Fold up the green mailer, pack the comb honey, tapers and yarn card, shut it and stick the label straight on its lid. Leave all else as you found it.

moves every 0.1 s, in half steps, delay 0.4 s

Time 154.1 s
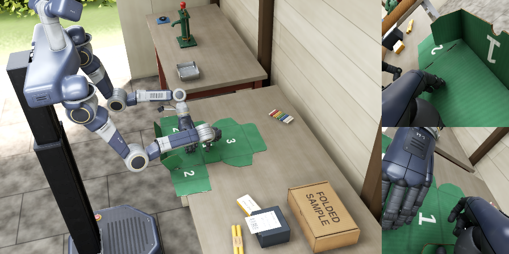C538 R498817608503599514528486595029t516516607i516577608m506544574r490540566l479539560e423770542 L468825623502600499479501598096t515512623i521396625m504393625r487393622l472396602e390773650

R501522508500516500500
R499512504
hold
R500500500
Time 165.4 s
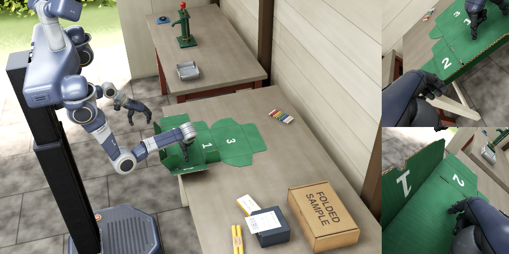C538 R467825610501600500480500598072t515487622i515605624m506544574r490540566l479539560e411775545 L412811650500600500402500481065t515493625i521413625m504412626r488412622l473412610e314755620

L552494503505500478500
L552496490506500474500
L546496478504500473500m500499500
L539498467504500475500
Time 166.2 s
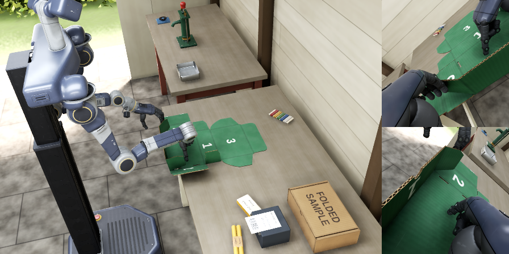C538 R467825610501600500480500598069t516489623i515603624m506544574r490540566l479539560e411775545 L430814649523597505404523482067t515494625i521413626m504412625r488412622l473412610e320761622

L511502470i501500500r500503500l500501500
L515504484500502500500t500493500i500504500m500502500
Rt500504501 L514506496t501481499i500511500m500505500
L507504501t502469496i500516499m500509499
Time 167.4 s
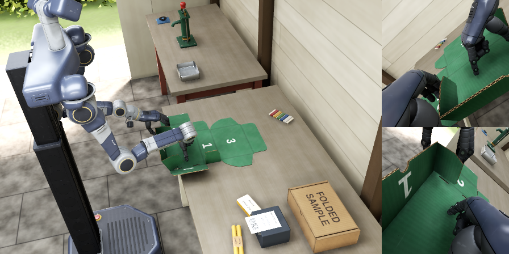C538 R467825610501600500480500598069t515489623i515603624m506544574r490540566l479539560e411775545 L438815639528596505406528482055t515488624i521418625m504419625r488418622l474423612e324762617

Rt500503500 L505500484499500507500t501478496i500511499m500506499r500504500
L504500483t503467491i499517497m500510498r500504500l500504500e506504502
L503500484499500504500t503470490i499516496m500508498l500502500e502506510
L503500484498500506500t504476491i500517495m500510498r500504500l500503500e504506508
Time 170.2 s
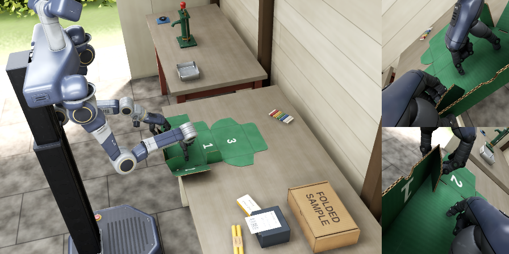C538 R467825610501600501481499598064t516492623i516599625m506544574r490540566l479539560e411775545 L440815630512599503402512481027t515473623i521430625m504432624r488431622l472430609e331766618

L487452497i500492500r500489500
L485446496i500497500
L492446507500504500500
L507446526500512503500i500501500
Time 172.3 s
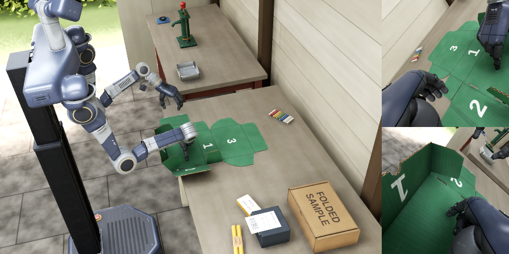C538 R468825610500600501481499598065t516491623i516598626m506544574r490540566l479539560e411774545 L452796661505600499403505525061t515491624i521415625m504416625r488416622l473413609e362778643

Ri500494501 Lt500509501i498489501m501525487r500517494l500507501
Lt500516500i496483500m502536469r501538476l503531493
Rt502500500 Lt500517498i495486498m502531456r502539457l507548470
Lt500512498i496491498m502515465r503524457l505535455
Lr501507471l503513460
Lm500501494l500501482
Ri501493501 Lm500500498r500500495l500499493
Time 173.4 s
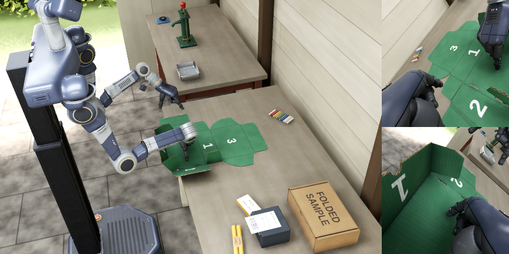C538 R467825610500600501480499598065t516491622i515599625m506544574r490540566l479539560e411774545 L452796661505600499403505525071t515512623i515396624m506457575r490460568l479461563e362778642

hold
hold
Ri501494501
Ri501495501
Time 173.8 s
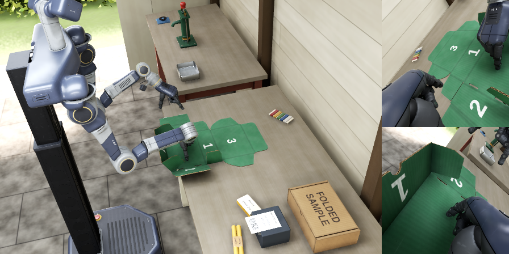C538 R468825610500600501481499598065t517491622i515598626m506544574r490540566l479539560e411774545 L452796661505600499403505525071t515512623i515396624m506456574r490460567l478461560e362778642

hold
hold
Ri500495501
hold
Ri500496501
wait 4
Ri501497500
hold
hold
hold
Ri501495501
Ri501494502
Ri501493502
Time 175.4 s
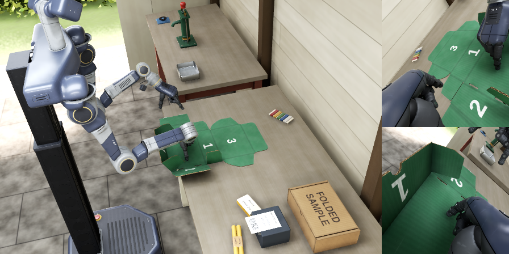C538 R468825610500600501481499598065t517491622i515599625m506544574r490540566l479539560e411774545 L452796661505600499403505525071t515512623i515396624m506456574r490460567l478461560e362778642

hold
Ri501492502
hold
L506502499500504500500t500488501i500507501
L519504502498510499500t500484500i500512501
L532506505498516499500t500486498i500512500
L535506505498518499500t500490493
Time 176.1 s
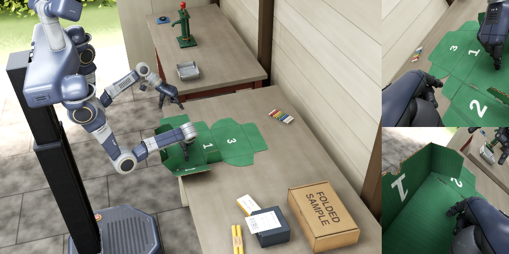C538 R468825610500600501481499598065t517491622i516599626m506544574r490540566l479539560e411774545 L452796661505600499403505525071t515512623i515396624m506456574r490460567l478461560e362778642

Ri500493501 L536506503498520499500t501488486i500509488
L533506503498520499500t501490485i501512482
Ri500494501 L533506503500518497500t500496491i501510484
L536506503500518497500t500497496i501502493
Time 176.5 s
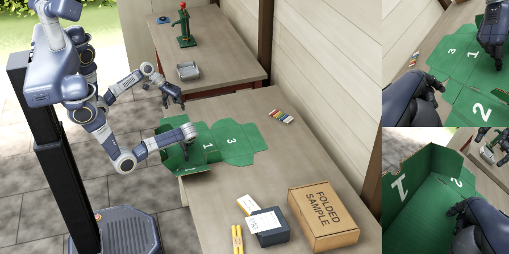C538 R468825610500600501481499598065t517491622i516599626m506544574r490540566l479539560e411774545 L457798662506600498406506533048t515496622i515410626m506456574r490460567l478461560e365778646

L536508503498520499500t500499500i500500501r500499499
Ri501493502 L535508505498520499500t500494498i500503499m500500498r500499498l501500498
L533508503500518497500t499500501i500501499m500500499r500499500l501500500
L533510503498518496500t500500499m500500501r500500501
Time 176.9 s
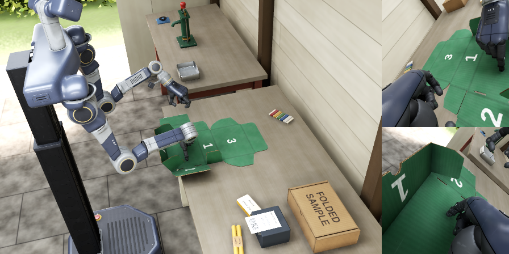C538 R467825610500600501481499598065t517491622i515599625m506544574r490540566l479539560e411775545 L465799662506600496412507546031t516485608i516423608m506456574r490460567l478461560e373777653

L533514503497518498500m500500501
L530516504498518499500
Ri501494501 L527520504500518497500e529482528
Ri501495501 L526522503500518497500
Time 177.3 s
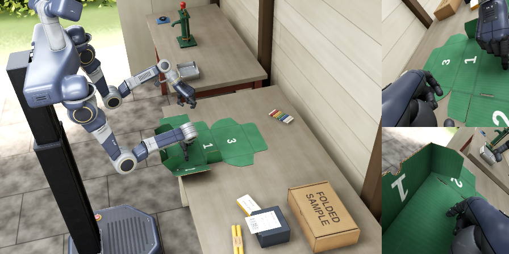C538 R468825610500600501481499598065t517491622i515598626m506544574r490540566l479539560e411775545 L473801663507600495419509559027t516482607i516424607m506456573r490459566l479461559e381775659

Ri501496501 L525526504498518499500
Ri500496501 L520528503498520499500
L516530503500518497500
L513532500500518497500
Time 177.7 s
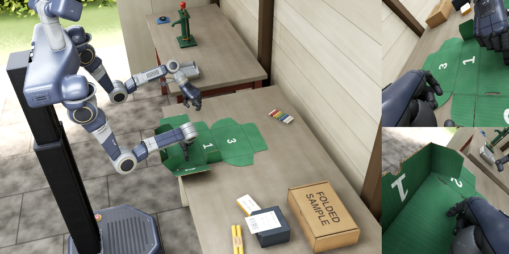C538 R468825610500600501481499598065t517491622i515598626m506544574r490540566l479539560e411774545 L480806664507599492430511570028t516483606i516423607m506456574r490460566l479461560e389770666

Ri500497500 L509534502497518498500
L506534502497518498500
L503538500500516497500
Ri501497501 L500546500501510498500
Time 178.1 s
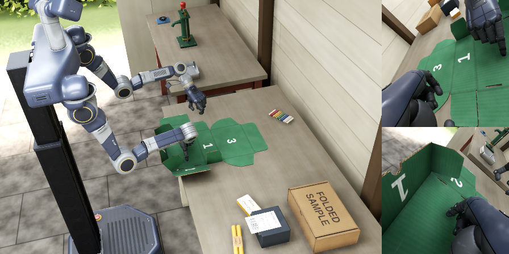C538 R468825610500600501481499598065t517491622i515599626m506544574r490540566l479539560e411774545 L484811664507599490439512579028t516483606i516423607m506456574r490460566l479461560e394767668

Ri501496501 L500546500
Ri501495501 L500536500
L498528499
Ri501494501 L500522500
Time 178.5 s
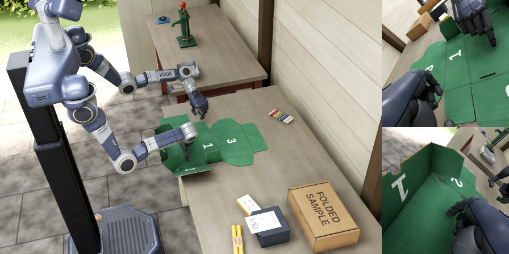C538 R467825610500600501480499598065t517491622i515599625m506544574r490540566l479539560e411774545 L485820665507599488450514585028t516483606i516423607m506456574r490460566l479461560e400763670

Ri501493502 L501514496
L503506484
Ri501492502 L503498480
L500492487
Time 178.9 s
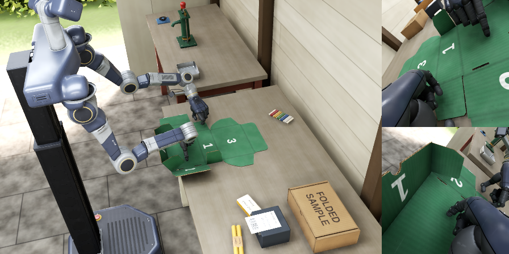C538 R468825610500600501481499598065t517491622i515599625m506544574r490540566l479539560e411774545 L485828665507599488450514586028t516483606i516423607m506456574r490460566l479461560e403761670

L499486492
L501482493
L501480493
L500476490
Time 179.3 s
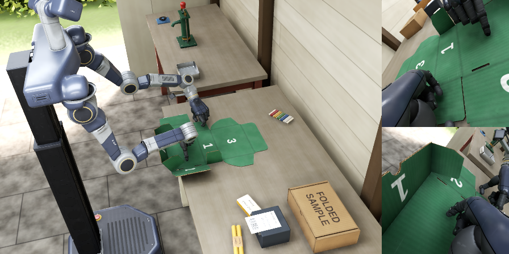C538 R467825610500600501481499598065t518491622i516598626m506544574r490540566l479539560e411774545 L485828663507599489450513586030t516484607i516423607m506456574r490460566l479461560e403762669

L501470486t501498499
L502466481
L503464474
Ri500493501 L503464467t501497499
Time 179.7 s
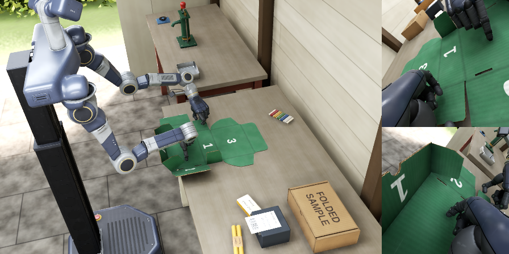C538 R467825610500600502481499598065t518491622i516598626m506544574r490540566l479539560e411775545 L486824662507599489450513586030t516484607i516423607m506456574r490460566l479461560e402762669

L506466461
L506470454
L507478449
Ri501493502 L510486446
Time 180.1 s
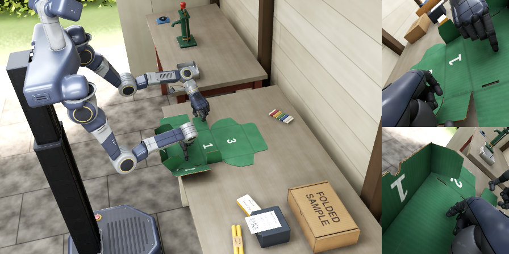C538 R467825610500600502481499598065t518491622i515598626m506544574r490540566l479539560e411774545 L486817659507599489450513586029t516484607i516423607m506456574r490460566l479461560e400764668

L510494446
L510502446t500501500
L510510449499498502500
Ri501493501 L509516453499492502500t500502500
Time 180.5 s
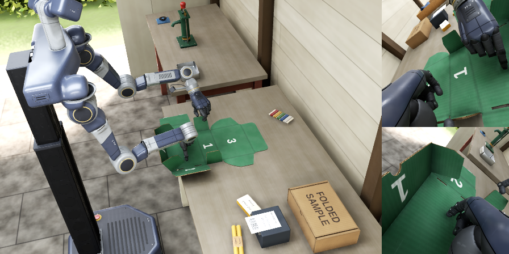C538 R467825610500600501481499598065t517491622i515598625m506544574r490540566l479539560e411774545 L488810650507599489450513586027t516481606i516423607m506456574r490460566l479461560e400765666

Ri501494501 L508522461498486499500t499502500
L509524466500482497500t499502500
L510524475500480500500
L509528479500478500500
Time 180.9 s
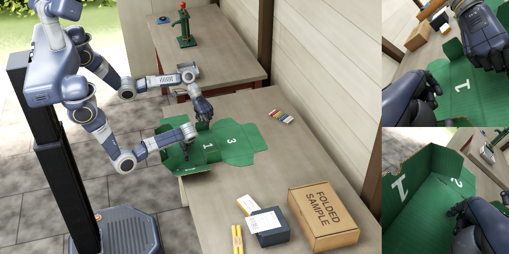C538 R467825610500600501481499598065t518491622i515598626m506544574r490540566l479539560e411774545 L491811639507599489449513585027t517482606i516423607m506456574r490460566l479461560e401765662

L508530483500478500500t500501500
L506530487500480500500
Ri501493501 L506528489500482497500
L505528491500482497500
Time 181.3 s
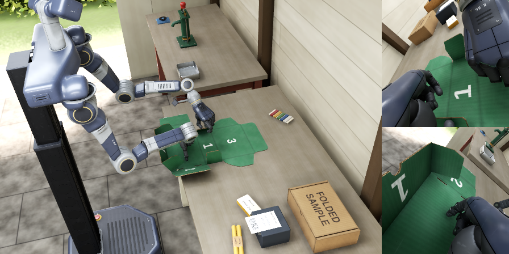C538 R467825610500600501481499598065t518491622i515599625m506544574r490540566l479539560e411774545 L493816632508599490438513577029t516483607i516423607m506456574r490460566l479461560e399767658

Ri501493502 L503520493500486500500
L501510496500492500500
hold
Lt501500500
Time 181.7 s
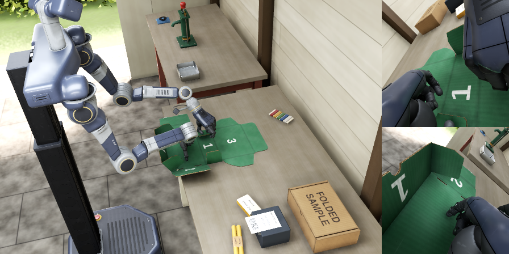C538 R467825610500600501481499598065t518491622i515599625m506544574r490540566l479539560e411774545 L495822630510599491427514567029t516484607i516423607m506456574r490460566l479461560e396770655

hold
Ri501494501
Ri501495501
hold
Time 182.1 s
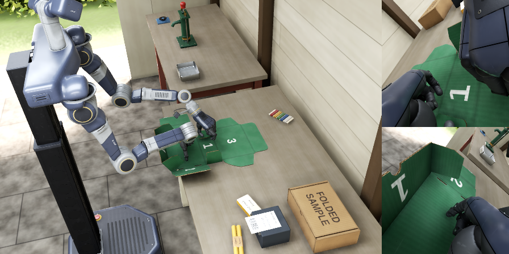C538 R467825610500600501481499598065t518491622i515598626m506544574r490540566l479539560e411774545 L495825629511599491424514563029t516484607i516423607m506456574r490460566l479461560e395770654

Ri501495501
L502502501
Lt500499499
Ri501495501
L500500500
Lt499500500
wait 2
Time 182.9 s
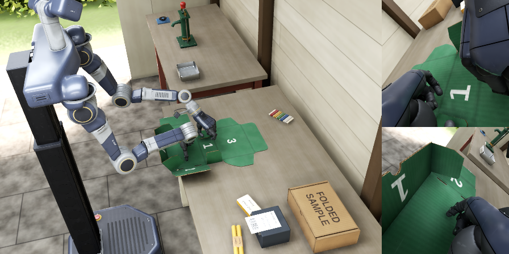C538 R467825610500600501481499598065t518491622i515599626m506544574r490540566l479539560e411774545 L495825629511599491424514563028t517483606i516423607m506456574r490460566l479461560e396770654

Lt500501500
Ri501494501
L500498500
Rt500501500 L500478500
Ri501493502 L498448499t500501500
L496422502500496500500
Ri501492502 L489408507498492499500e488504511
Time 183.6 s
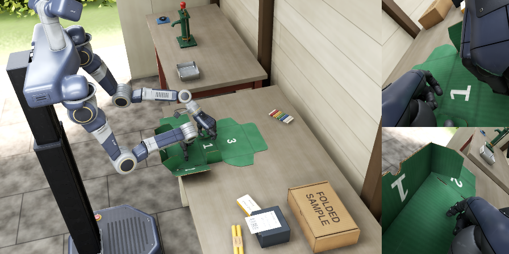C538 R467825610500600501481499598065t518491622i515599625m506544574r490540566l479539560e411774545 L495825629511599491424514563028t516483606i516423607m506456574r490460566l479461560e396770654

L467418525498488496500
L441442545498482496500
L425468558497480495500
L418486565498478493500
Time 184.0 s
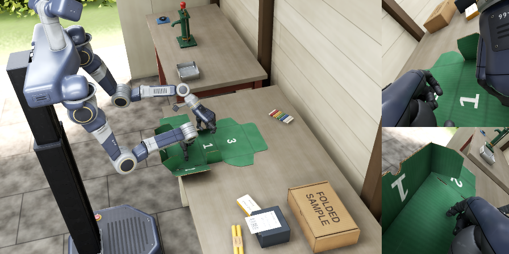C538 R468825610500600501481499598065t518492622i515599626m506544574r490540566l479539560e411774545 L495812629511599492423514562029t516483607i516423607m506456574r490460566l479461560e395771655

L415498565498478493500
Ri501493501 L415502565497480495500
L416504566497480495500
Rt499500501 L416504566498478496500
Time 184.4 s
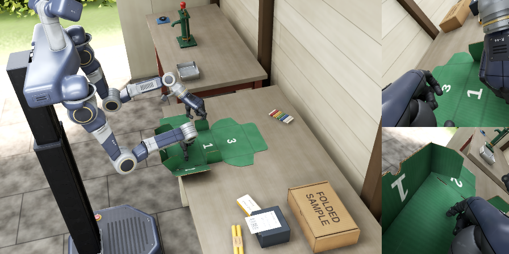C538 R467825610500600501481499598065t518491622i515599626m506544574r490540566l479539560e411775545 L480800641518598492415520549029t516483607i516423607m506456574r490460566l479461560e377777652

L415502565499478494500
L415502565498480493500
Ri501493502 L416512563497480495500
L420522562498478496500
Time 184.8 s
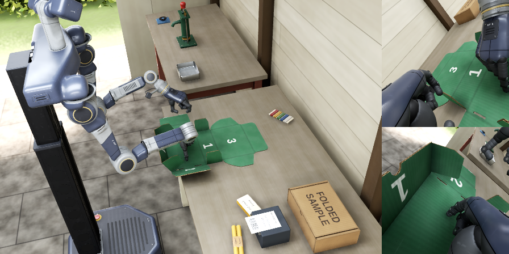C538 R467825610500600501481499598065t517491622i515599625m506544574r490540566l479539560e411775545 L462800655524597493409525534029t516483607i516423607m506456574r490460566l479461560e360778641

L432546553498478496500
L448572540498480493500
L467592525499484494500
L486600512500486497500
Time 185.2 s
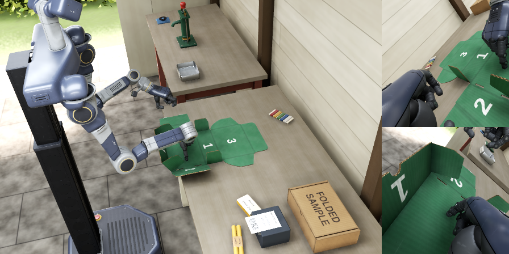C538 R467825610500600501481499598064t517492623i515598626m506544574r490540566l479539560e411775545 L446802667529596495407530521029t516483607i516423607m506456574r490460566l479461560e352776631

Ri501494501 L496592502498492499500
L500574500
Rt500500499 L510542503
L522514505
